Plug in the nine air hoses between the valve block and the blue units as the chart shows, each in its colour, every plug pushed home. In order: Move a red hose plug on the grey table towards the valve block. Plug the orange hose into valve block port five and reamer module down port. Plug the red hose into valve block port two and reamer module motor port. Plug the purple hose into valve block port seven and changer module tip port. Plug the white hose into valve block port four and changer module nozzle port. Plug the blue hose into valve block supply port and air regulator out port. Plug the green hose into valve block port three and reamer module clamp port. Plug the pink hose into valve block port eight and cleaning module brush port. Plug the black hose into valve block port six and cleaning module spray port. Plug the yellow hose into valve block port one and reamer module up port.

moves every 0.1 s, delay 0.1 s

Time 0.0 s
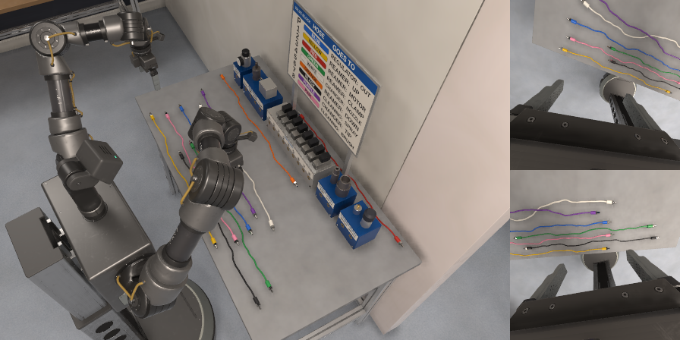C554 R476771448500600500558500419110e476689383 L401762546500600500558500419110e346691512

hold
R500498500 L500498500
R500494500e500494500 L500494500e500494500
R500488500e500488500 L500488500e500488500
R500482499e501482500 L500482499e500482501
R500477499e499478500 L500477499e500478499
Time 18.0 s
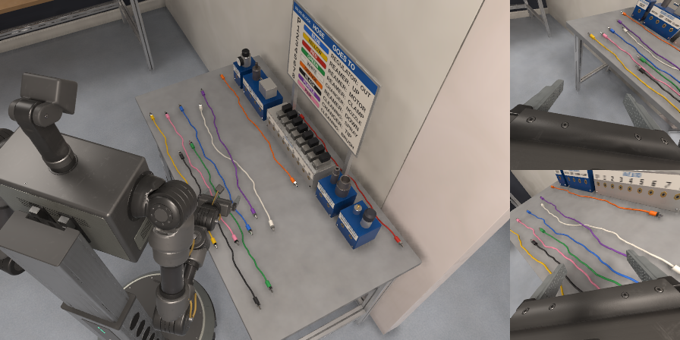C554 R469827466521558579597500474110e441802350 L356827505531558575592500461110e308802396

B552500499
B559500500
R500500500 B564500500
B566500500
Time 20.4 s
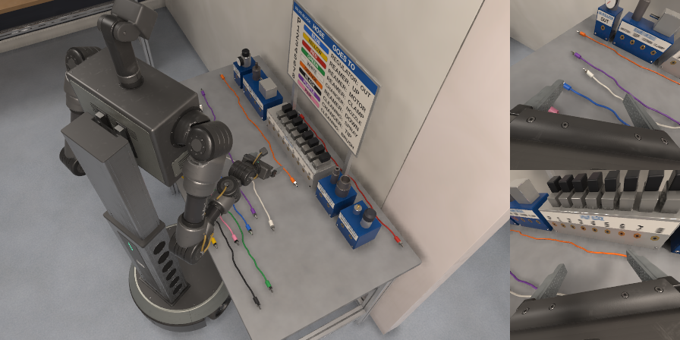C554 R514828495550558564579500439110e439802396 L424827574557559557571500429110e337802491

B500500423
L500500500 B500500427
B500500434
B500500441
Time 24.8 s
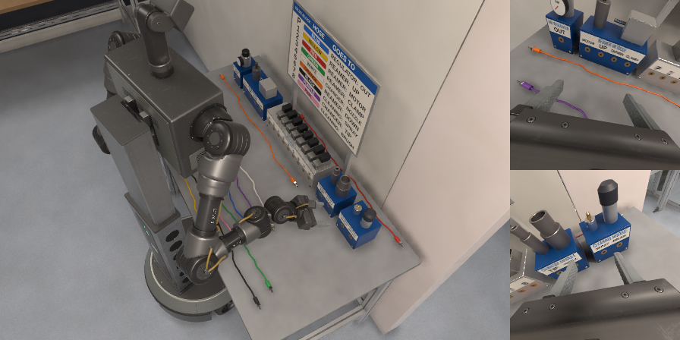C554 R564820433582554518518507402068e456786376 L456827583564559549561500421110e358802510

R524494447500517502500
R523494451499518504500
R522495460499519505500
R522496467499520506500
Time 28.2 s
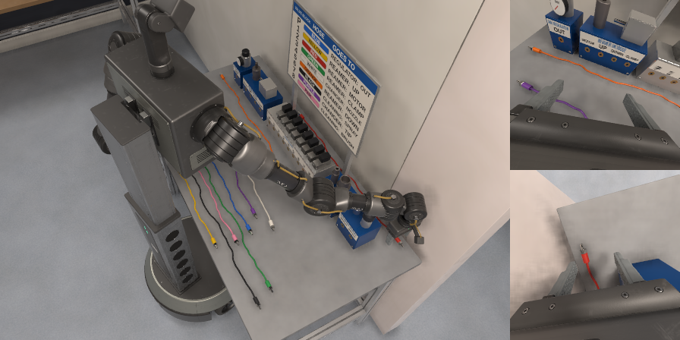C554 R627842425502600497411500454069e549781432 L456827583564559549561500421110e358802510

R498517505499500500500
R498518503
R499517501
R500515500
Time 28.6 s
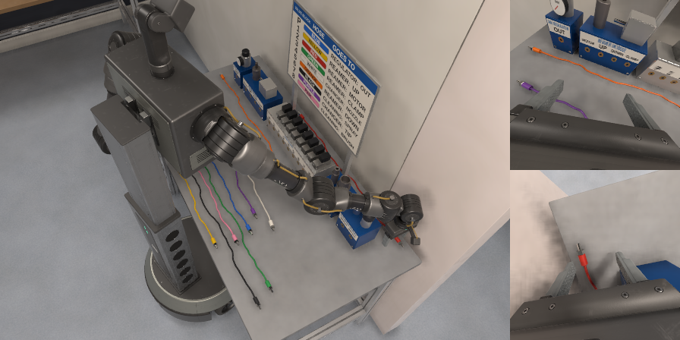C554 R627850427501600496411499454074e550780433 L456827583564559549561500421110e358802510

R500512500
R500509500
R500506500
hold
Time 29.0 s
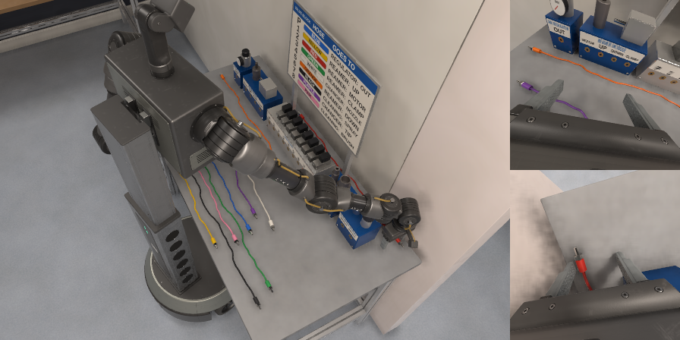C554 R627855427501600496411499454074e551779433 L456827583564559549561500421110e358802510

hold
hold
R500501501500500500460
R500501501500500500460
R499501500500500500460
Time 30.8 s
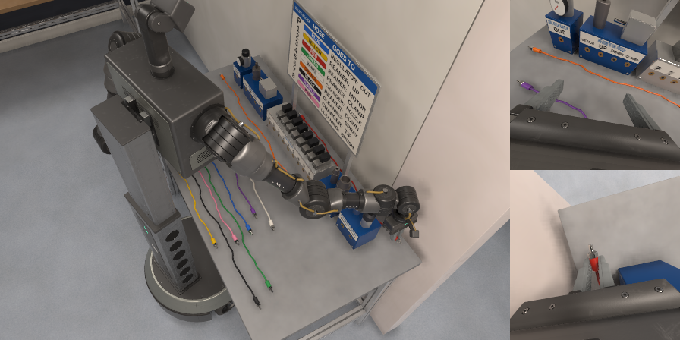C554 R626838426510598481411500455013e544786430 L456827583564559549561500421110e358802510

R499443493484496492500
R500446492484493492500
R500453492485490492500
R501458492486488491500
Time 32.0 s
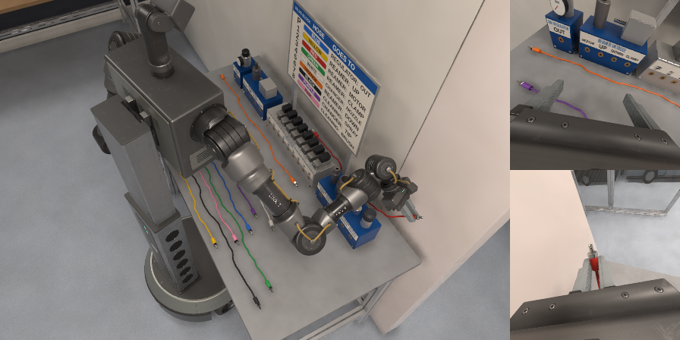C554 R627790418564564458445500417013e535780395 L456827583564559549561500421110e358802510

R500470495493485488500
R501470495494484488500
R501469496495484487500
R500467497495485487500
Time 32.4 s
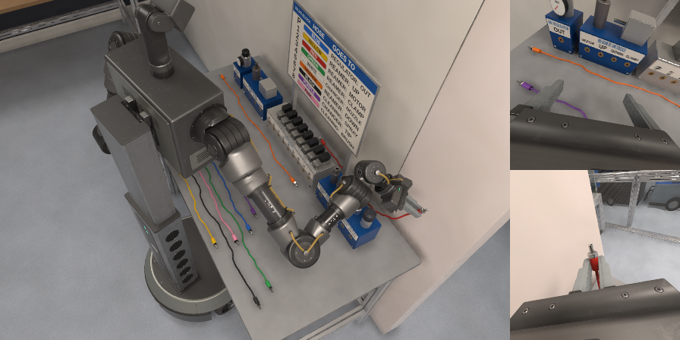C554 R627777416582549469464500407013e529776383 L456827583564559549561500421110e358802510

R500464498496485486500
R500462498496485486500e483484473
R500456498497487485500e486481474
R500448499497489484500e490482479
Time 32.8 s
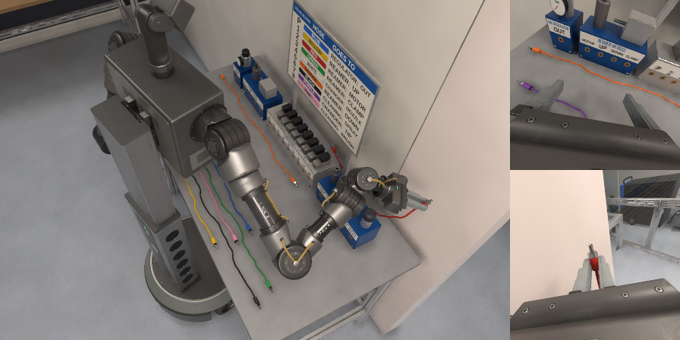C554 R627762415594530485484500401013e522770372 L456827583564559549561500421110e358802510

R499442499498493484500e496488489
R499438500498497485500e504488494
R499436500498500485500e511488498
R500435499499501486500e515487500
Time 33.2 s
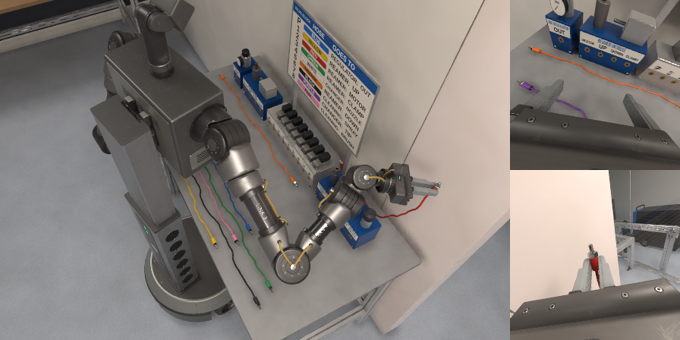C554 R626741415599511491491500400013e522766369 L456827583564558550561500421110e358802510

R500437498499501487500e516485501
R499437499499501487500e517482501
R498442499499501488500e517480500
R498447499499501490500
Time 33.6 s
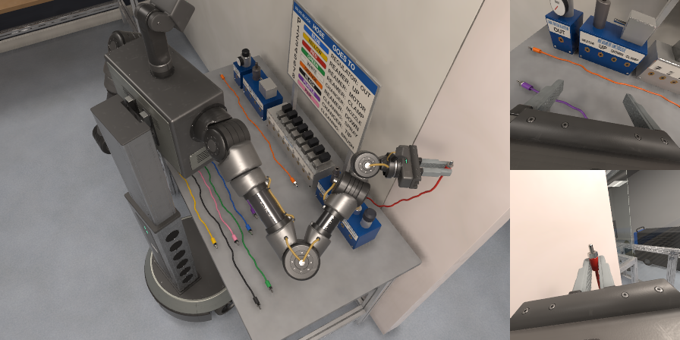C554 R626713415599491489489500401013e530757369 L456827583564559550561500421110e358802510

R499452499499501491500
R499455499499501492500
R499458500499501493500
R499459500499501493500e512477499
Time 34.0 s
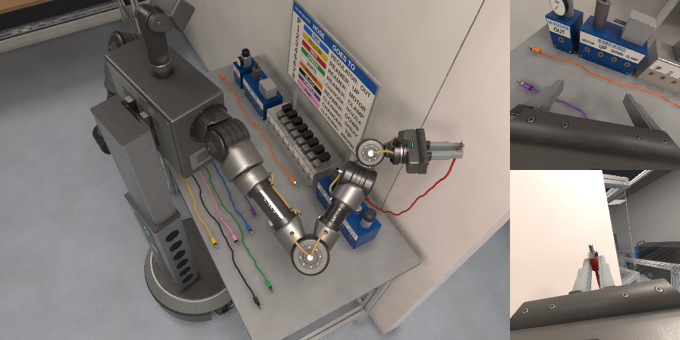C554 R626694415597480488488500401013e536750370 L456827583564559549561500421110e358802510

R499459500499501493500
R499459500499501494500
R499459499499501494500
R499460500499501494500
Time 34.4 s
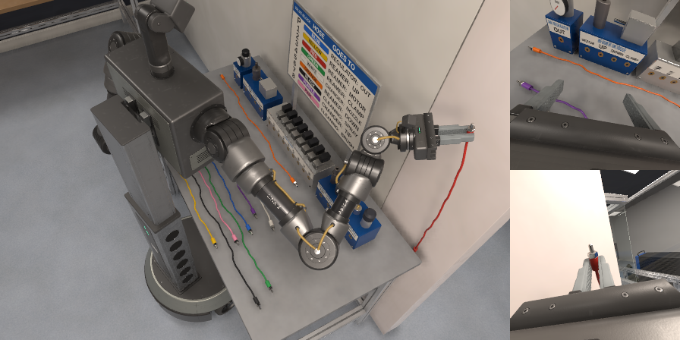C554 R626680415595472487486500401013e540743370 L456827583564559549561500421110e358802510

R499462500499501495500
R499464500499501495500
R499469499500501496500
R498475500500501497500
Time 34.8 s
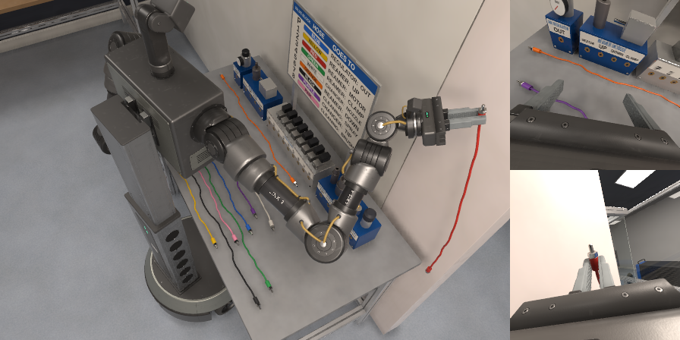C554 R626665415593465486485500401013e543734370 L456827583564559550561500421110e358802510

R499481500
R499487500
R499492500
hold
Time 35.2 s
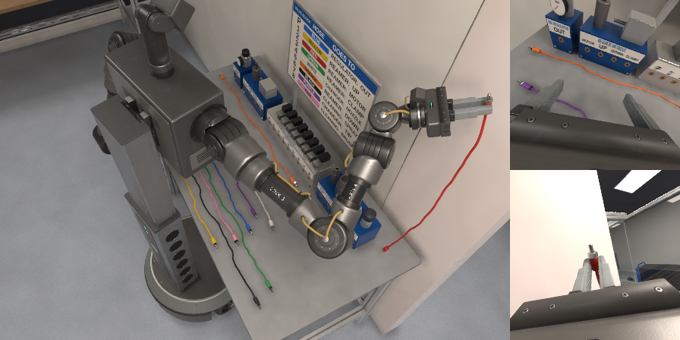C554 R625658414592464485484500401013e545727371 L456827583564559549561500421110e358802510

hold
hold
hold
B499500499
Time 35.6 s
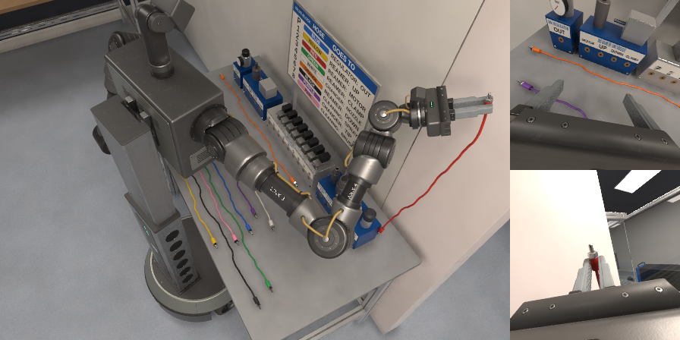C554 R625658414592464485484501401013e545727371 L456827583564559549561500421110e358802510

B494500489
B484500472
R497498496 L499499498 B473501452
R494498492500500499500 B466502436
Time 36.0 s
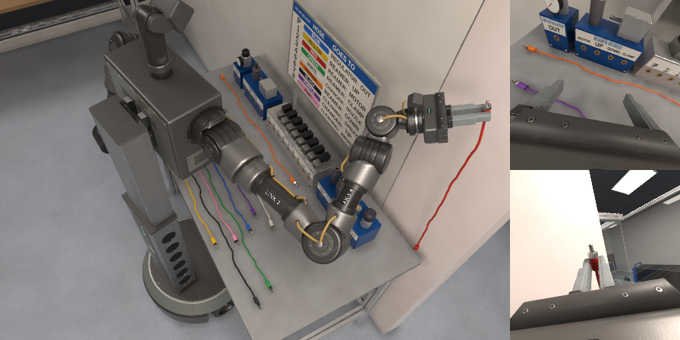C554 R621658406591464482480500402013e540727366 L458828580566559547558500418110e357802510

L497497496 B464503432
R496499496 B468502438
L501501502 B475502453
R505500509 B486501472
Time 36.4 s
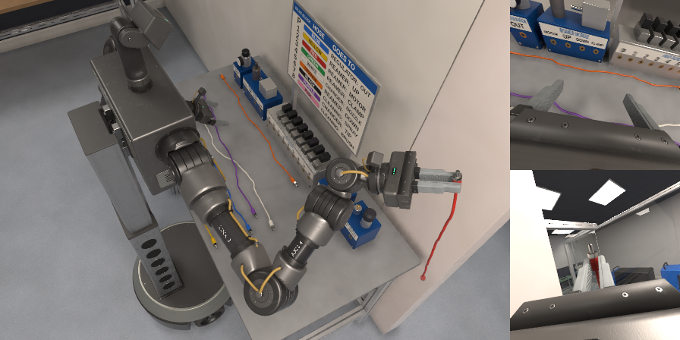C554 R591658360587463466464501407013e508728339 L463827562573558535543501410110e353802512

hold
R506500506 L502502503
hold
hold
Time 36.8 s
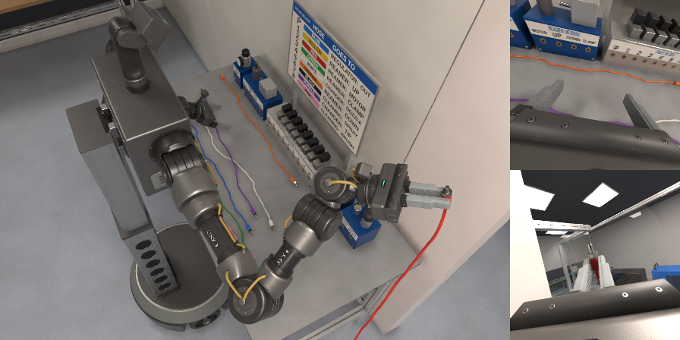C554 R588658355585463463460500408013e499727332 L465828560574559532540500408110e352802513

hold
hold
hold
hold
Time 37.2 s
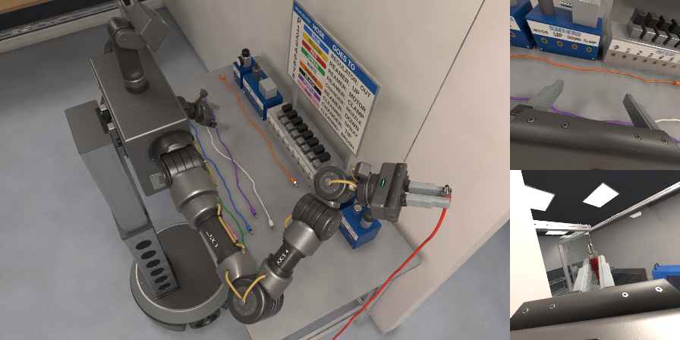C554 R587657355585463463461500408013e499727332 L464827560574558533540500408110e352802513

hold
hold
hold
hold
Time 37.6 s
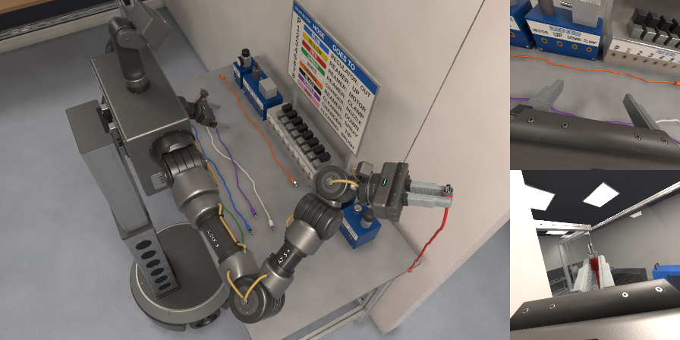C554 R588657356586463463461500408013e499727332 L464827560574559533540500408110e352802513

hold
hold
hold
hold
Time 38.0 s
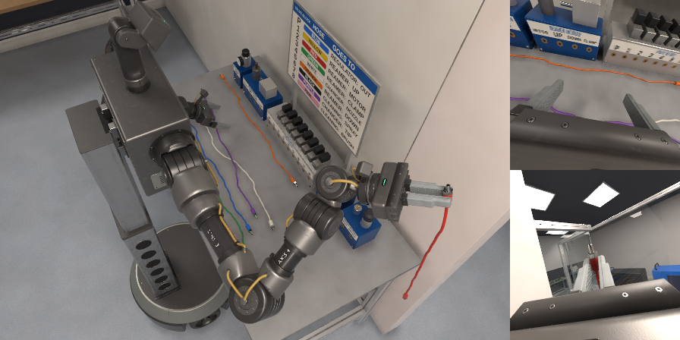C554 R588657356586463463461500408013e499727332 L464828560574559533540500408110e352802513

hold
hold
hold
hold
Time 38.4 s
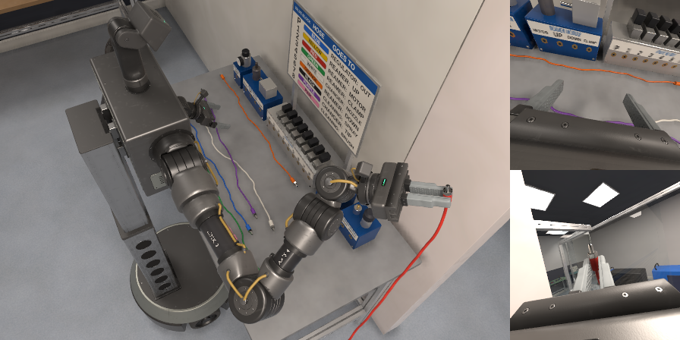C554 R588657356586463463461500408013e499727332 L464828560574559533540500408110e352802513

hold
hold
hold
hold
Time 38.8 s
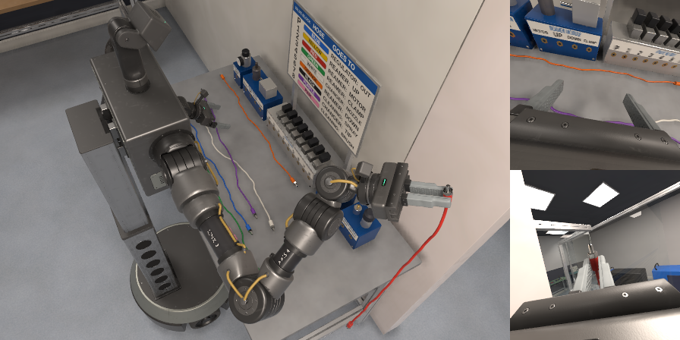C554 R588657356586463463461500408013e499727332 L464828560574559533540500408110e352802513

hold
hold
hold
hold
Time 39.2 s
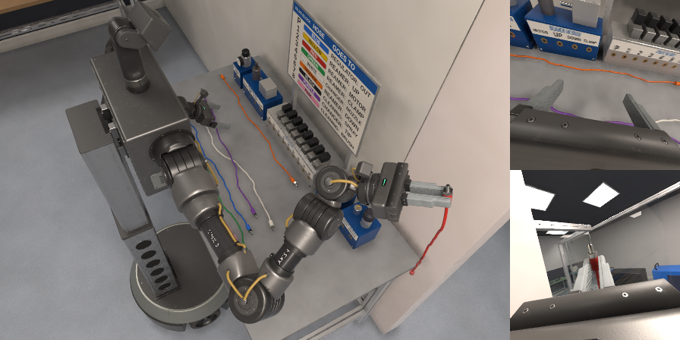C554 R588657356586463463461500408013e499727332 L464828560574559533540500408110e352802513

hold
hold
hold
hold
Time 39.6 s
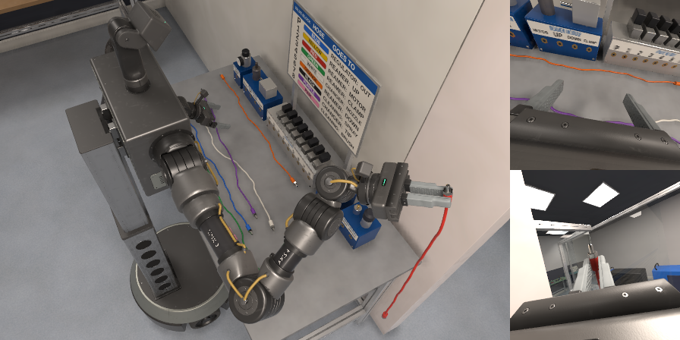C554 R588657356586463463461500408013e499727332 L464828560574559533540500408110e352802513

hold
R500510500500500501500
R500522501501500502500
R501537501502500503500
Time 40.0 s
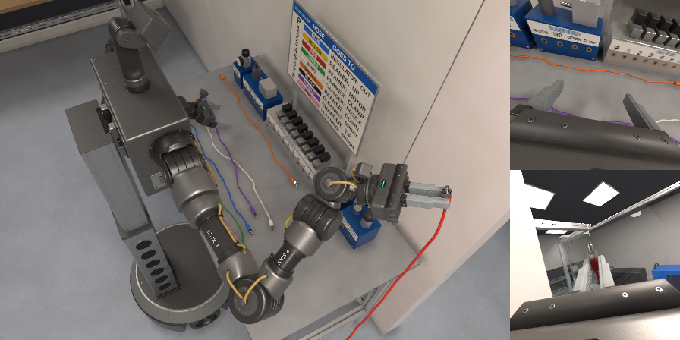C554 R588662356586465463461500408013e499730333 L464828560574559533540500408110e352802513

R502548501502499504500
R503558501503499506500e487533501
R502564501504499508500e484532501
R501566502505498509500e482533502
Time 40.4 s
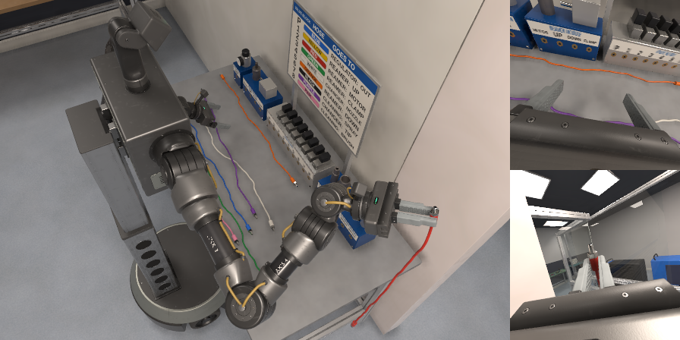C554 R589684356589474463462501407013e494743333 L464827560574559533540500408110e352802513

R501567502505497510500e480535503
R501568502506497510500e479535504
R501569502506496511500e478532505
R501569503506496511500e476528504
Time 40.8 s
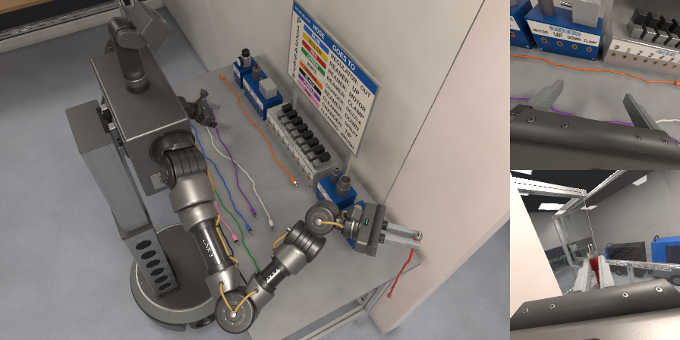C554 R589712357593489466466503406013e486757335 L464828560574559533540500408110e352802513

R501568503506496512500
R501569503506497513500
R501569503505497513500e480514502
R501570503505497514500e482510500
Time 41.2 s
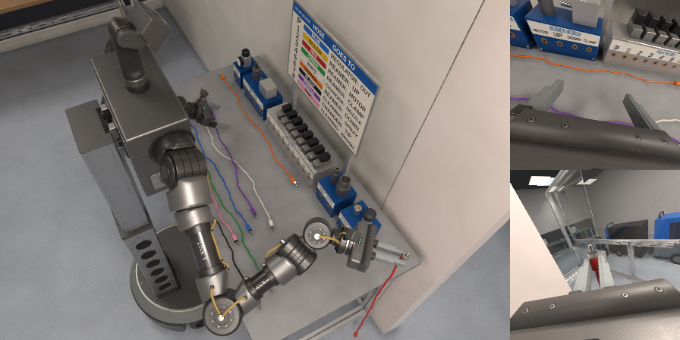C554 R590739358595508470470505405013e477766336 L464827560574559533540500408110e352802513

R500569503505497514500e485508500
R499569506505496514500e489508502
R497568510505496514500e491508503
R493567516505495514500e492509505
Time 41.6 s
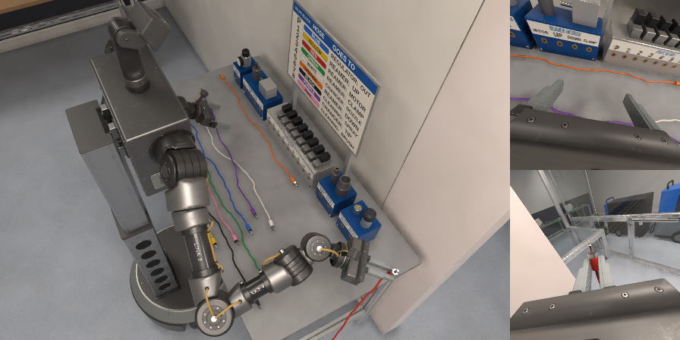C554 R590764359593525475473506404013e473768336 L464827560574559533540500408110e352802513

R490563522504495513500e493511506
R486560529503494512500e493513507
R483556535503493511500e494514508
R479552541503491511500
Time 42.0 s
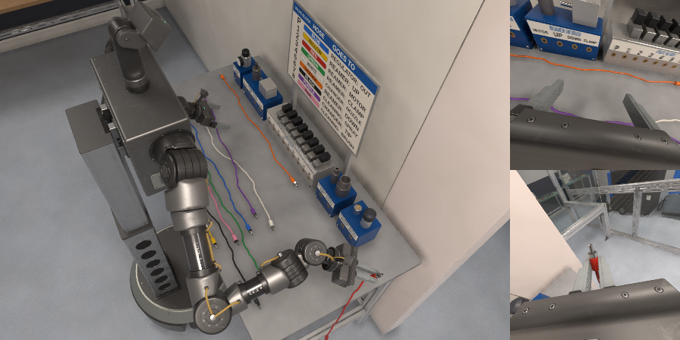C554 R585789369589542484479506402013e470773339 L464828560574559533540500408110e352802513

R477547545502491510500
R476544547502490510500
R476543548501490509500
R475541549501489509500
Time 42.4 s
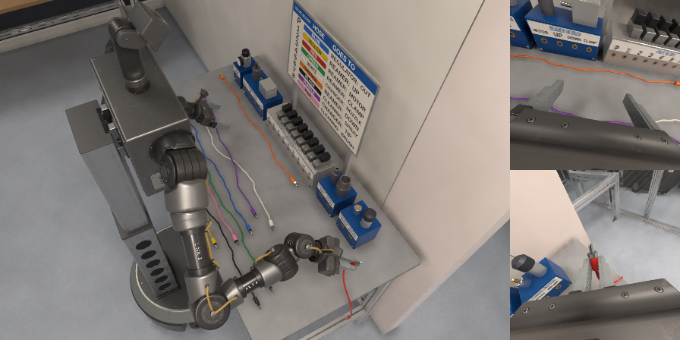C554 R575811389583556497492507401013e466782345 L464827560574559533540500408110e352802513

R474539550501488509500e499513513
R472535553500487509500
R471531555499486508500
R471526557499485507500
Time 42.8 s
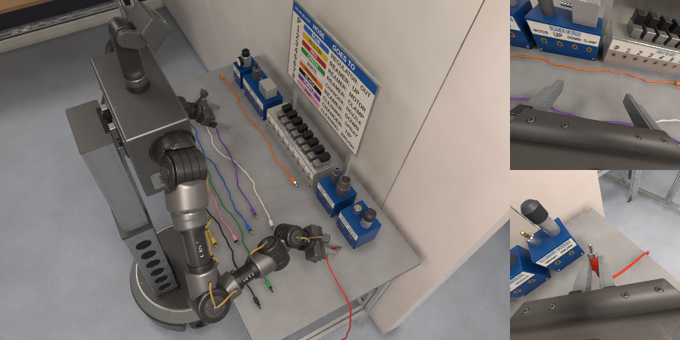C554 R564826410575566511509506401013e465788352 L464827560574559533540500408110e352802513

R471521558500484506500
R469516560499484505500
R469512560499483504500
R469510560499482503500
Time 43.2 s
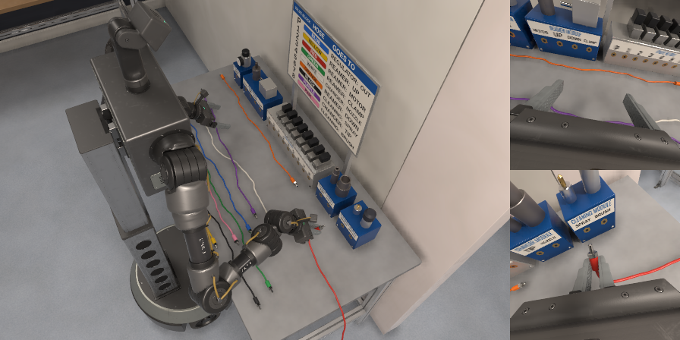C554 R551833434566571525531506405013e466795361 L464828560574559533540500408110e352802513

R469508561499482503500
R468507561499482502500
R468507561499481502500e509512527
R468507561499481502500e511512529
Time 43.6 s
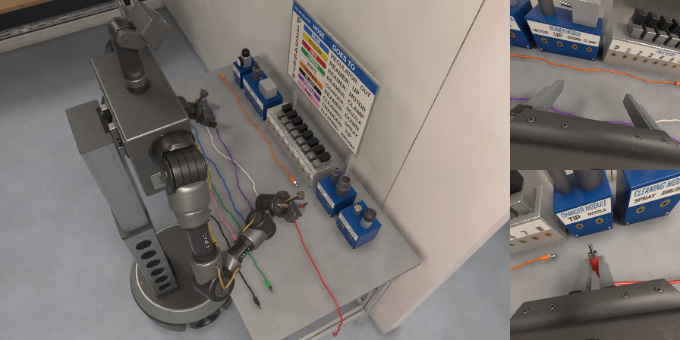C554 R538836459555573540554505416013e467801372 L464827560574559533540500408110e352802513

R469507560498482501500e511512532
R469508560498481501500e510512536
R469507560498480501500
R469507559499479502500
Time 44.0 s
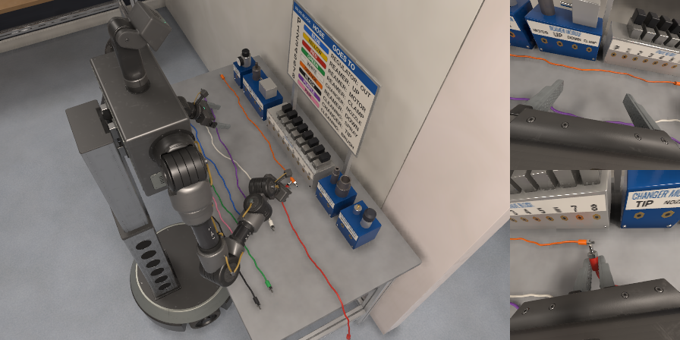C554 R526839483542575550574503433013e472806386 L464827560574559533540500408110e352802513

R470507556498478502500
R471507554498477502500
R473506551498478501500
R474506550498478502500
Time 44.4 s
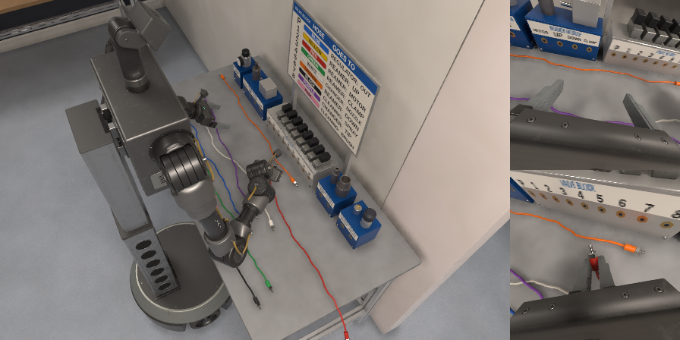C554 R514841505524577559591503459013e478808403 L464828560574559533540500408110e352802513

R474506550497478502500
R473506551497477502500
R472507552496478502500
R473508552495480502500
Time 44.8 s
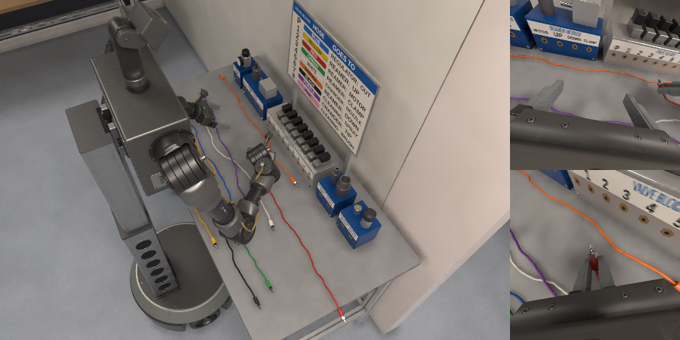C554 R503844526503581559599504489013e485806424 L464828560574559533540500408110e352802513

R474510550494483501500
R475510548496487501500
R481515535494492500500
R488514523496496500500
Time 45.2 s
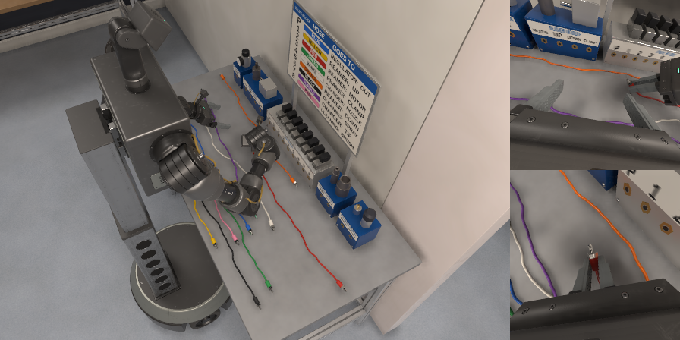C554 R494849544492585552600505508013e488800444 L464828561574559533540500408110e352802513

R493512514497498500500
R497508506
hold
hold
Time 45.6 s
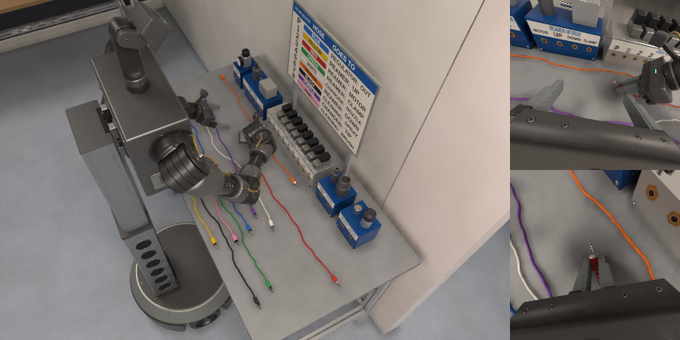C554 R492853547491587549599505510013e487798449 L464828560574559533540500408110e352802513

hold
hold
hold
R500500500501500500514
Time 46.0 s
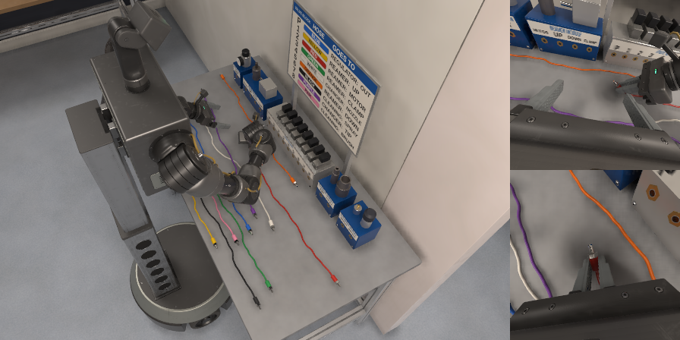C554 R492853547491587549599505509013e487798449 L464828560574559533540500408110e352802513

R500500500500500500512
hold
hold
R500497500
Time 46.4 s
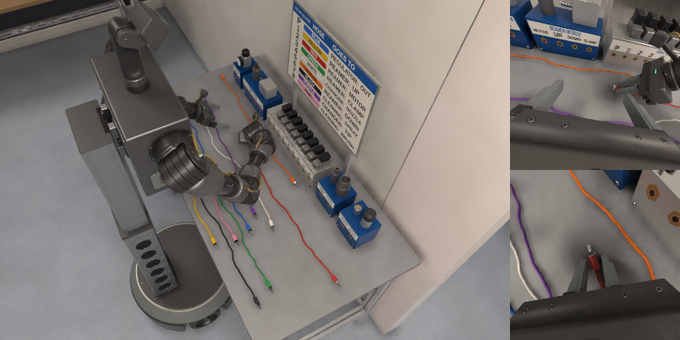C554 R492853547491587549599505509025e487798449 L464828560574559533540500408110e352802513

R500488500
R500482500
R500487500
hold
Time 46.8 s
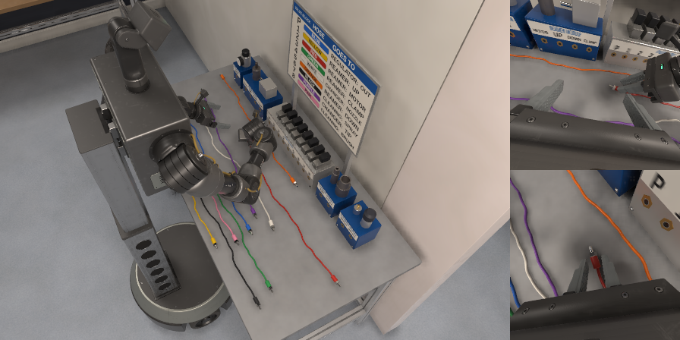C554 R492848548491586549599505509025e487798450 L464828560574559533540500408110e352802513

hold
hold
R501497500e501497499 L500497500e500497500
R500489500e501490499 L500489500e500490500
R500481500e501482499 L500481500e500482500
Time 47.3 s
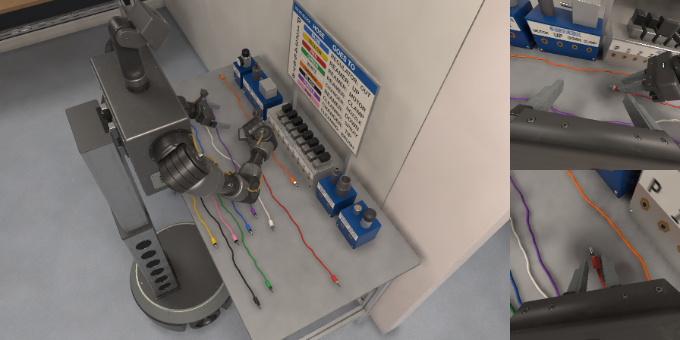C554 R492846548491587549599505509025e487796450 L464826560574559533540500408110e352801513

R500476500e500478499 L500476500e500478500
R500475499e500477499 L500475499e500477500
R500479500e500478499 L500479500e500478500
R500486500e500483498 L500486500e500482500
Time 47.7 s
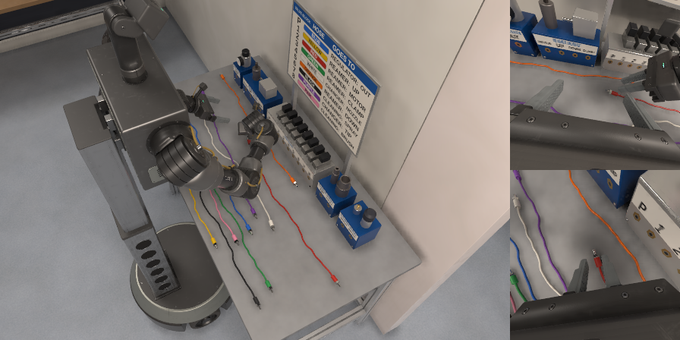C554 R492837547491587549599505509025e487789450 L464817560574558533540500408110e352794513

hold
hold
hold
hold
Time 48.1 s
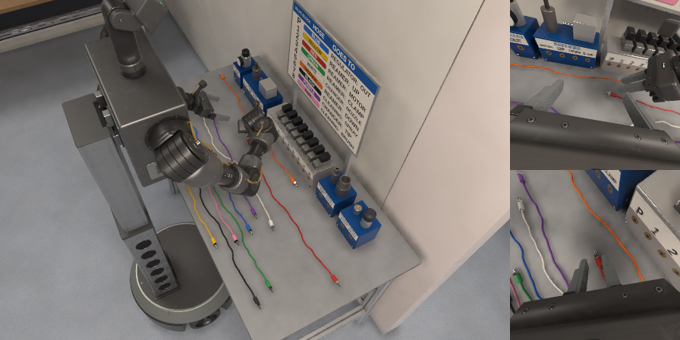C554 R492835547491587549599505509025e487785450 L464815560574559533540500408110e352790513

hold
R502500497500503500500 L499501504499499500460
R505500495500507500500 L499502510499497501460
R507501492499511500500 L499504515498496502460
R508500492499514501500 L499505518497494503460
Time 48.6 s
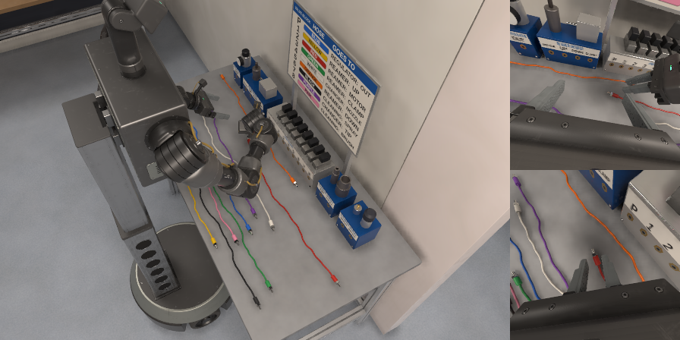C554 R493835546494587550600505503025e487786448 L464815563573559534542500409099e352790514

R509501490499517501500 L498506522496492503460
R510501488499520501500 L498507525495491503460
R511501487498521501500 L497508528495490504463
R511501488498521501500 L497508530494489504500
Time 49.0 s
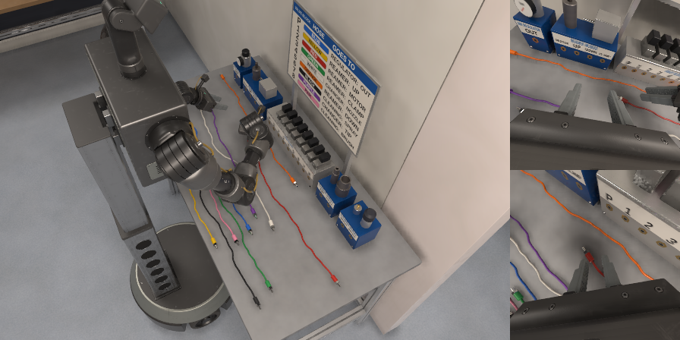C554 R498836541506588547596507475025e483790442 L463819573565565538553496416034e357793521

R511501488499520501500 L497508530494488503500
R511502487499520501500 L497508531494488503500
R511501487499521501500 L497508530494488503500
R511500488499521502500 L497508529494488503500
